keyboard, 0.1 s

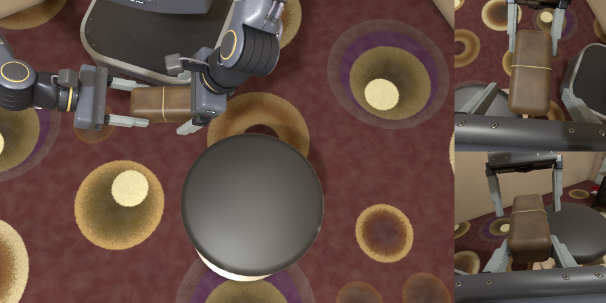R -173 741 305, 90 44 1, 1 0 -100, 60. L -90 730 307, -53 85 -1, -1 0 100, 104. Camera 1446, -1 96 27, 100 1 0

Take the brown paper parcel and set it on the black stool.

R> x6 L> d11 r17 w3 q1 z6
